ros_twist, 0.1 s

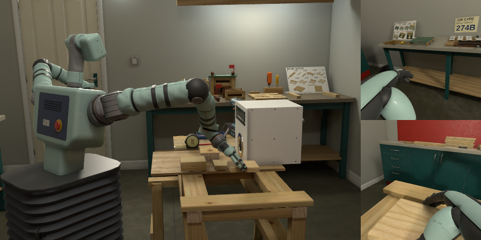R 460 -542 865, 45 -46 -77, -72 -70 0, 81, tips 12 -5 105, 17 93 102, 3 93 103. L 332 580 981, -1 62 -79, 100 1 0, 81, tips 13 31 89, 17 -110 90, 3 -111 91. Base. Camera -740 -1316 1337, 72 66 -20, 67 -74 -3

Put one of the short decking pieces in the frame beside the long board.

right_twist: {linear: {x: 0.105, y: -0.202, z: -0.016}, angular: {x: -0.04, y: 0.05, z: 0.10}}
right_gripper: {position: 0.070}
right_thumb: {thumb_x: 0.000, thumb_y: 0.000, thumb_z: 0.000}
right_index: {index_x: 0.000, index_y: 0.000, index_z: 0.000}
right_middle: {middle_x: 0.000, middle_y: 0.000, middle_z: 0.000}
left_twist: {linear: {x: 0.000, y: 0.000, z: 0.000}, angular: {x: 0.00, y: 0.00, z: 0.00}}
left_gripper: {position: 0.081}
left_thumb: {thumb_x: 0.000, thumb_y: 0.000, thumb_z: 0.000}
left_index: {index_x: 0.000, index_y: 0.000, index_z: 0.000}
left_middle: {middle_x: 0.000, middle_y: 0.000, middle_z: 0.000}
cmd_vel: {linear: {x: 0.000, y: 0.000}, angular: {z: 0.00}}
